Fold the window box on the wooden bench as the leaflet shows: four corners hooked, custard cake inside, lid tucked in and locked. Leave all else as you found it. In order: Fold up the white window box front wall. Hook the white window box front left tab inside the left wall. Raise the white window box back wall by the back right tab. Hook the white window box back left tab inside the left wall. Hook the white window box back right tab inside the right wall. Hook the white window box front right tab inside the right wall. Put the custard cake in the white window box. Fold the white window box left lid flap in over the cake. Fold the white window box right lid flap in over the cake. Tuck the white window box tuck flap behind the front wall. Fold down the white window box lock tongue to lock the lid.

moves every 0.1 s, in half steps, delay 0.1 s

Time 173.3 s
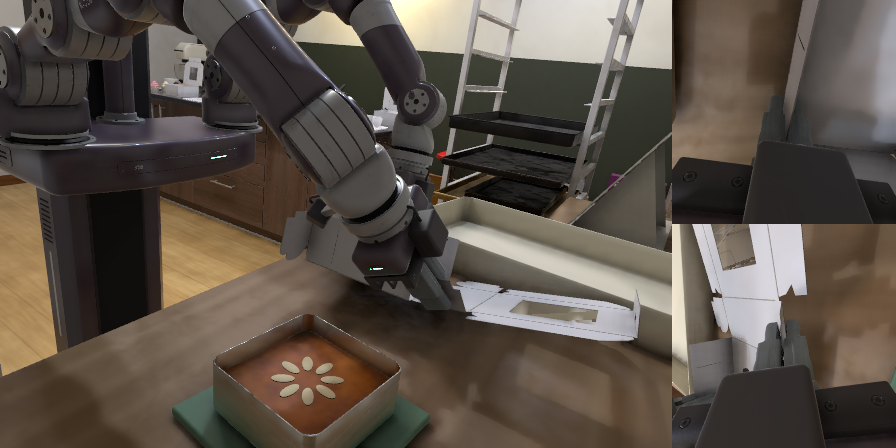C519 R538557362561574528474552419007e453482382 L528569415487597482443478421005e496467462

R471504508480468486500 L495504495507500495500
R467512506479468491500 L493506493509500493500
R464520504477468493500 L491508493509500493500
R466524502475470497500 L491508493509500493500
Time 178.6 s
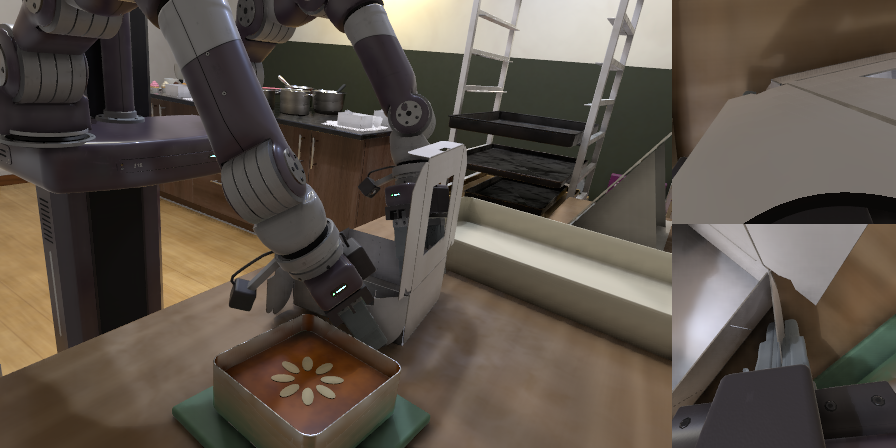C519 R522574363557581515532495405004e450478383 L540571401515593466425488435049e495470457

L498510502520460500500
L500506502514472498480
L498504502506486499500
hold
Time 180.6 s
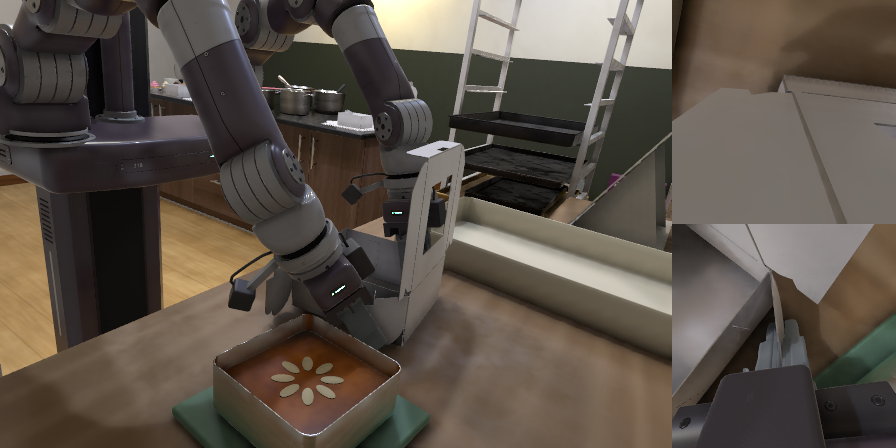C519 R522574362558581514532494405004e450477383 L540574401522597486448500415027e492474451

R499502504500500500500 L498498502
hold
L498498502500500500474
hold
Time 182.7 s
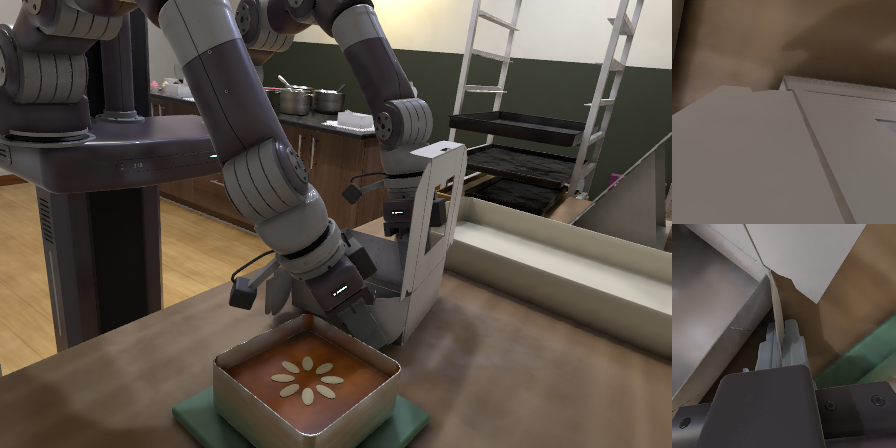C519 R522574362556582516532496405004e450478383 L540574401522597487448500415026e492474451

hold
hold
L494498499500504500520
hold
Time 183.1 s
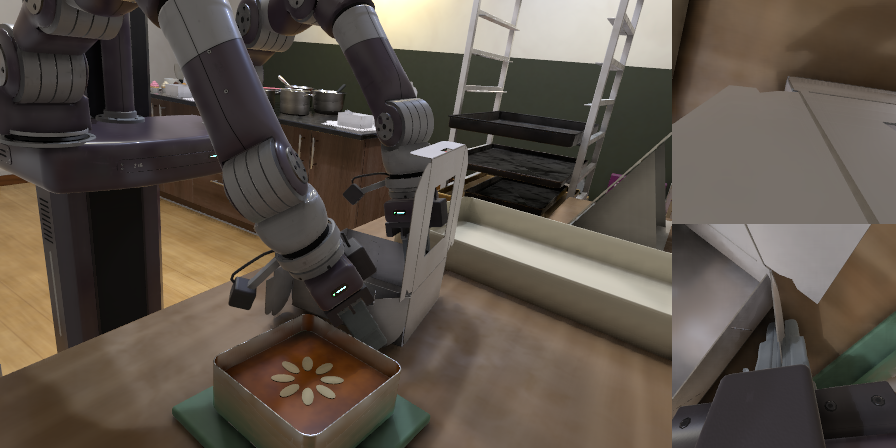C519 R522574362556582515531496405004e450478383 L540574401522597487449500414006e493474451

hold
hold
L500500502498500500500
hold
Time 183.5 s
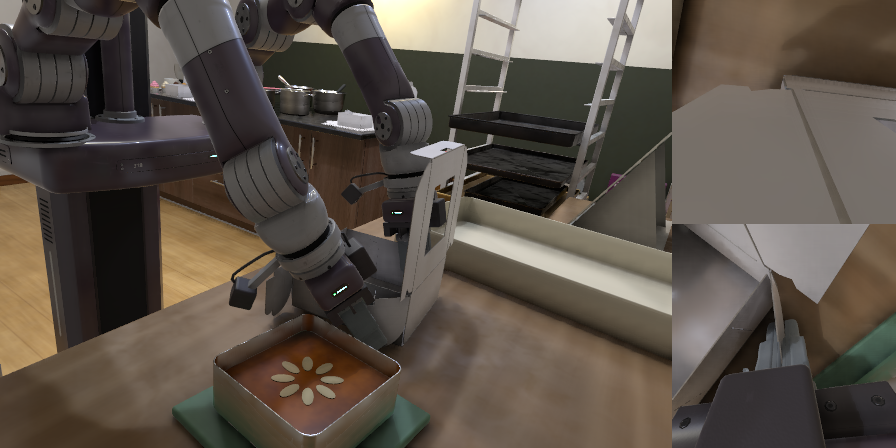C519 R522574362556582515532496405004e450478383 L540574401522597487448500415026e492474450

hold
hold
R499502504500500502510 L498498502500500500474
R499502504500500502509
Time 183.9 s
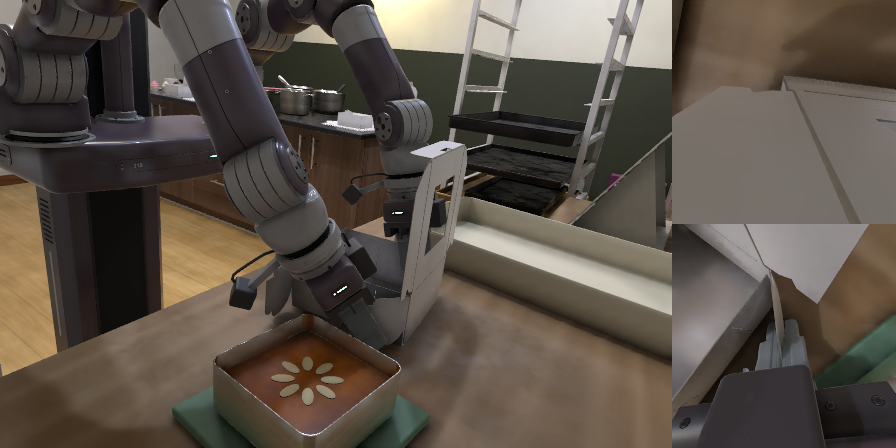C519 R522574362556582515532496405004e450478383 L540574401522597486448500415025e492474451

hold
hold
R493488495502500500500
R484470482504502500500
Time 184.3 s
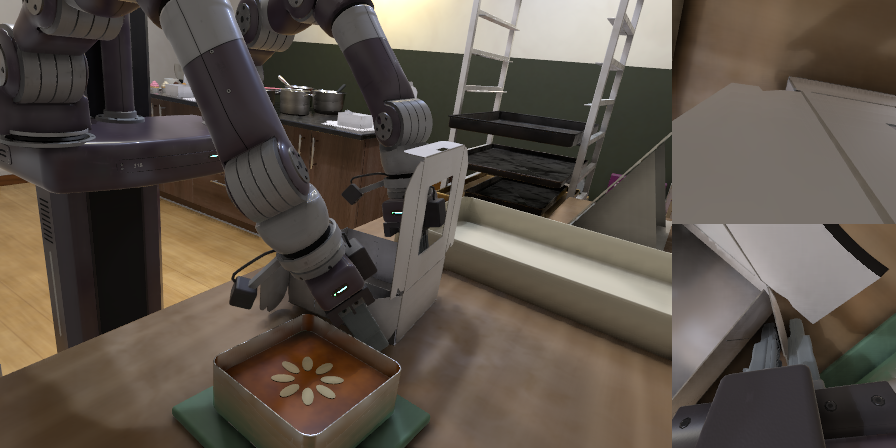C519 R521574362555582516532497405013e450478383 L540574401522597486448500415005e492474451

R483444476514510498517
R490418487534520496500
R498416498544526497540
R502428502542524497540
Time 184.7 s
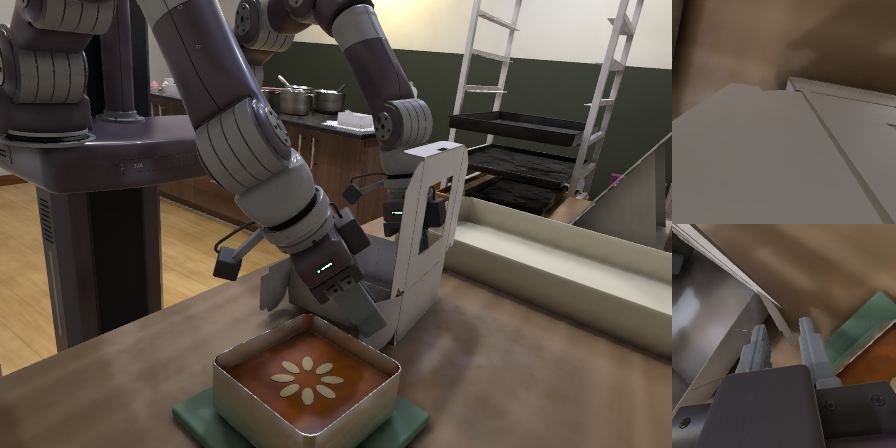C519 R519561359559577523522513403044e445473381 L540574401522597486448500415005e492474451

R511460507530516498539
R524500513
R532530518 L500498502
R535540520
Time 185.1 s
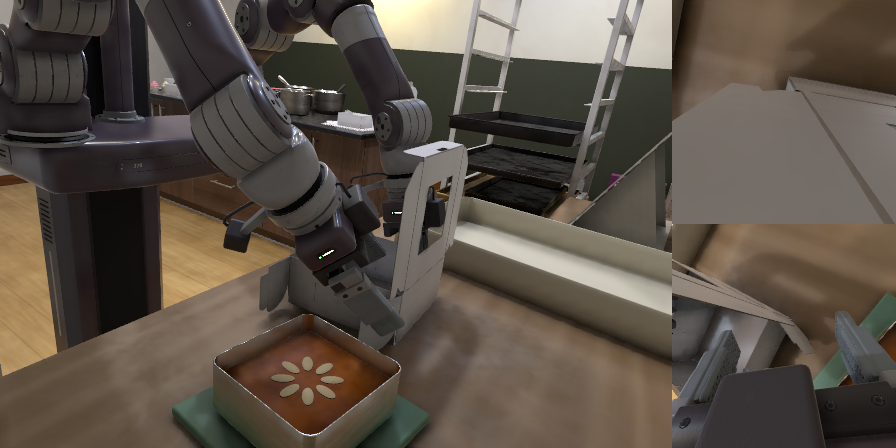C519 R522556360562572531513529405094e444472379 L540574401522597486448500415005e492474451

R519538526495504505500
R490532533488508516500
R474526533483516526488
R475524527482526534500
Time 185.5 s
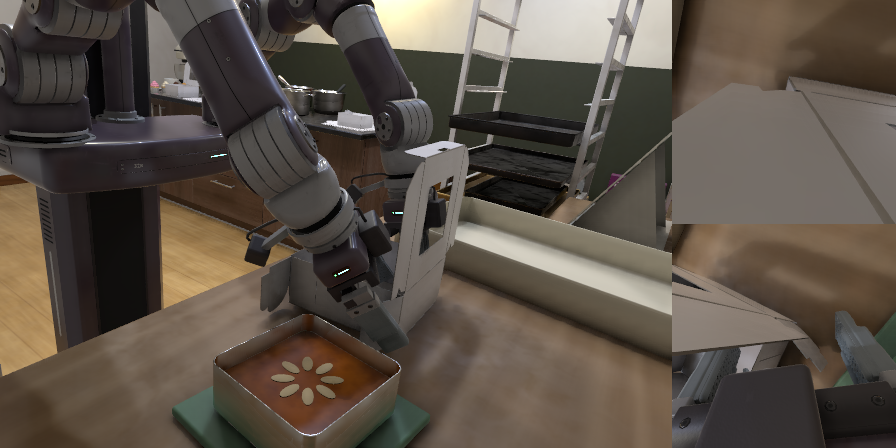C519 R524564366557579524506525403092e449475383 L540574401522597486448500415005e492474451

R484522520482534536485
R492518513484538534500
R495516509486542530483
R497514506487546526500
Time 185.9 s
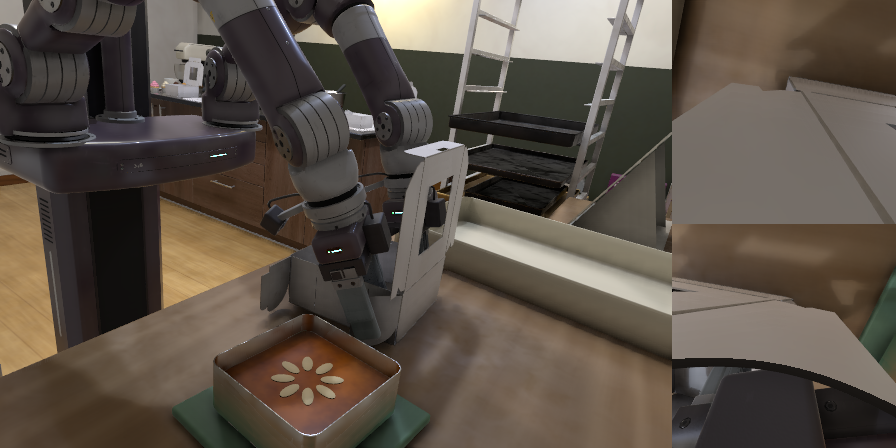C519 R521569370538592502476512404053e453470392 L540574401522597486448500415005e492474451

R497512504488544520468
R498506500492534515500
R498502500495520509480
R498500500
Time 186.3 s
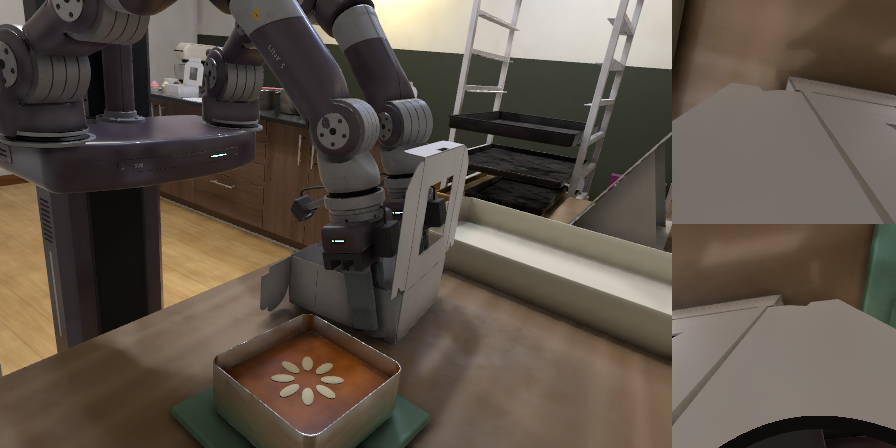C519 R521572370523596488449501414006e458472399 L540574401522597486448500415005e492474451

hold
hold
R498500502500500500521
hold
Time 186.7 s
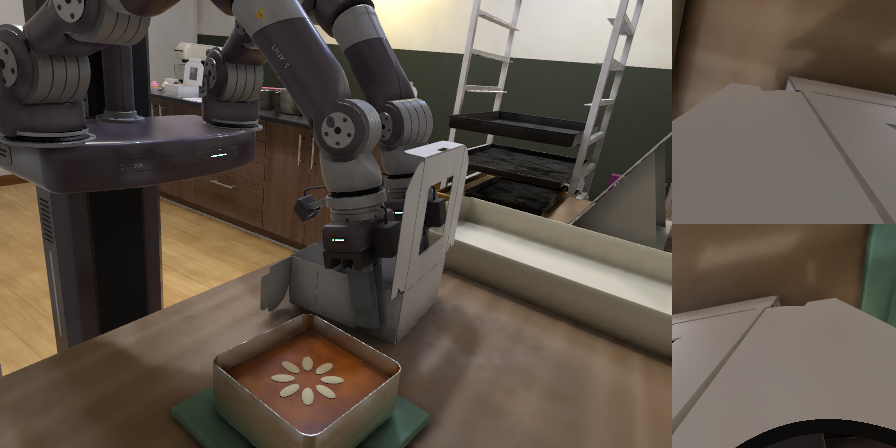C519 R521572370523596487448500415009e458473399 L540574401522597486448500415005e492474451

R498498500
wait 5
R499498504
hold
hold
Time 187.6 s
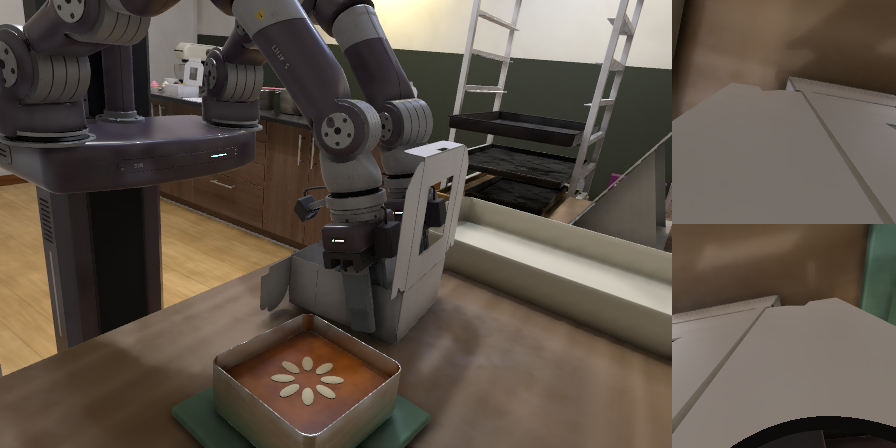C519 R521572370523596487448500415026e458473399 L540574401522597486448500415005e492474451

hold
R493472505500500500505
R487444508500500500514
R479420513
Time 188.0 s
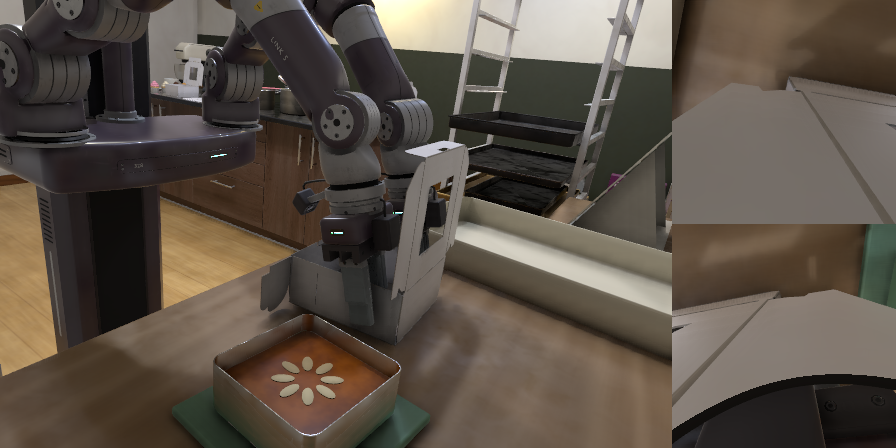C519 R520568371523596487448500415040e457471400 L540574401522597486448500415005e492474451

R472412516500506502511
R453440524507526509500
R433474530516546514512
R426494533518556516500
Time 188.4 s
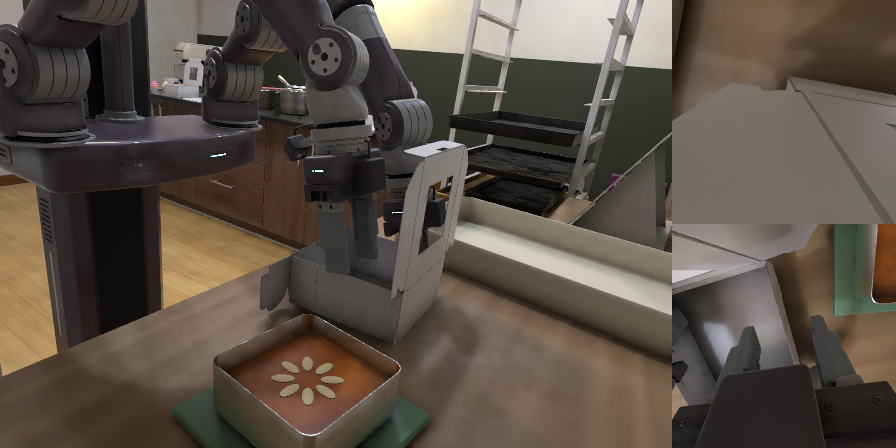C519 R512555375518598487437501422062e450459403 L540574401522597486448500415005e492474451

R426500533518558518509
R430512533518554516500
R437528530516548514500
R460560519511528509500
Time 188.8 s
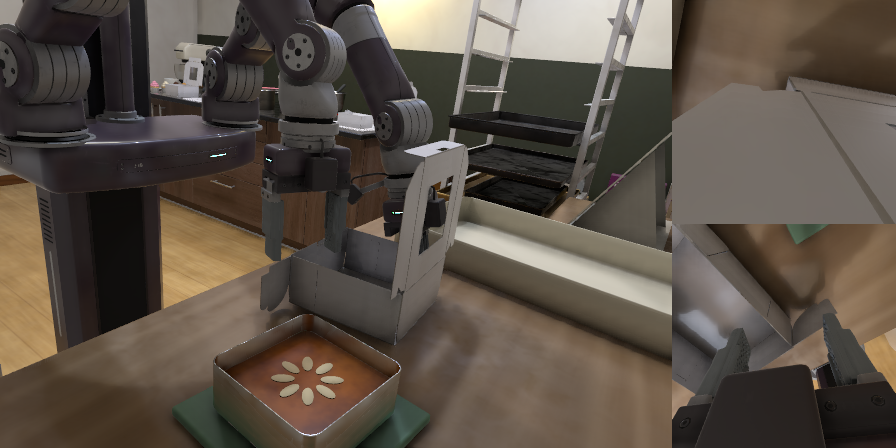C519 R497556382503600497411502454072e446454405 L540574401522597486448500415005e492474451

R487582508
R506568499500494502500
R516538496500484500488
R523514493500468498500
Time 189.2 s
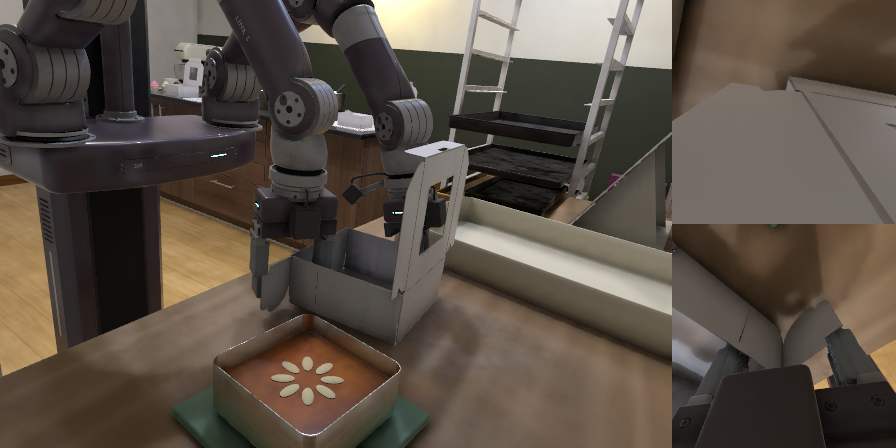C519 R495571383500600500409500458072e451462402 L540574401522597486448500415005e492474451

R527504493500454498477
R529500492500448500500
R527498493500448500484
R522498495500456498500
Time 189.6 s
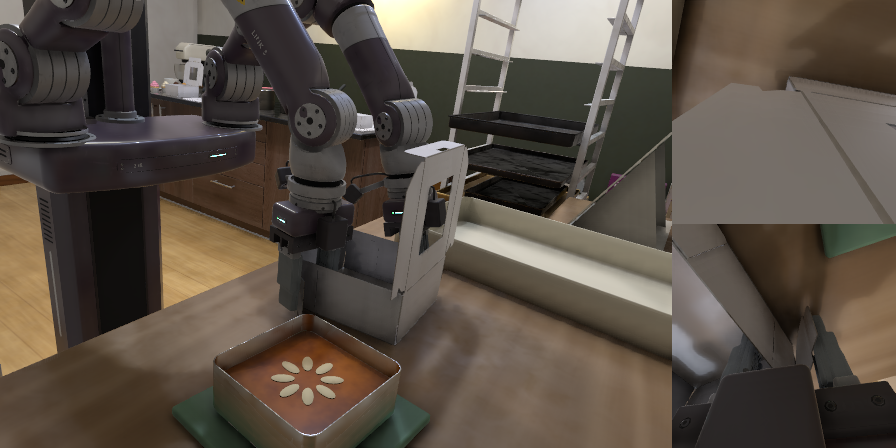C519 R501572381500600500429500430034e454466401 L540574401522597486448500415005e492474451

R514498498500466498486
R508498499500478500500
R504498500500488500482 L498498500500500500521
hold
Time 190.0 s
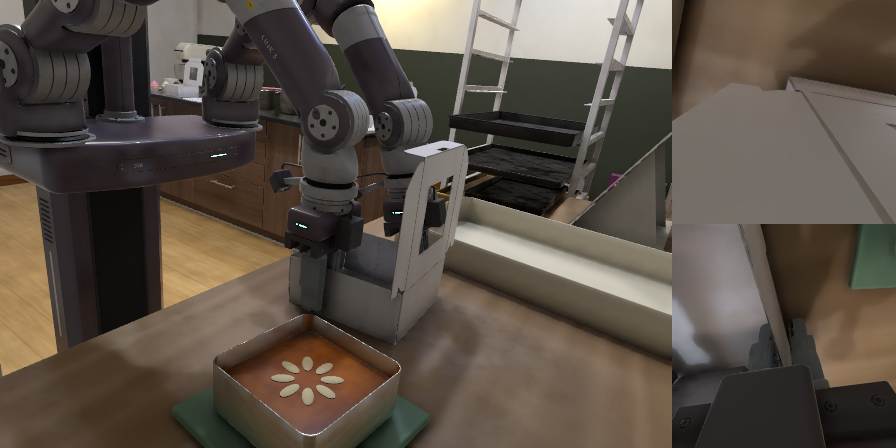C519 R504572380500600500447500415006e456469400 L540574401522597486448500415005e492474451

hold
hold
R498498502500500500521
hold
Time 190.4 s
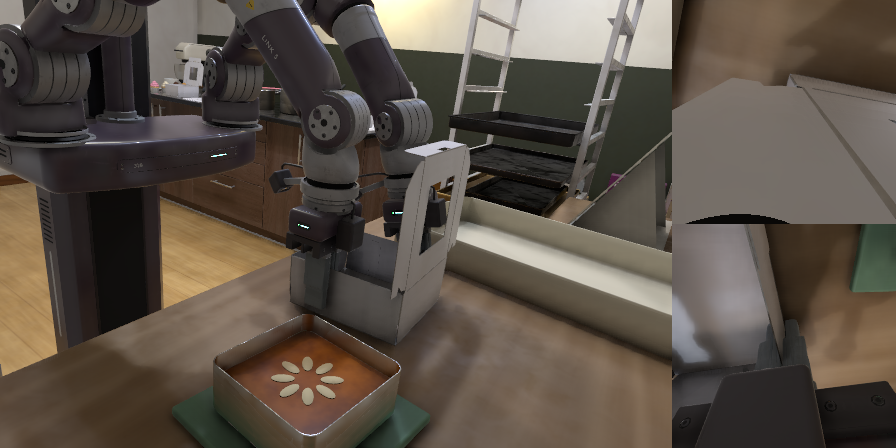C519 R504572380500600500447500415005e456469400 L540574401522597486448500415026e492474451

hold
hold
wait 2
R498472500495500495500 L495480505
R498442500490498487504 L491462507500500500503
